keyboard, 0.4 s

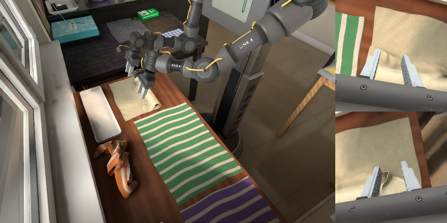R -247 708 928, -36 92 -18, -44 0 90, 38. L -152 707 736, -35 92 -18, -45 0 89, 41. Camera 1606, -1 76 65, 100 1 0

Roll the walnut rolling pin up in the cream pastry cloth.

R> r4 w1 L> r3
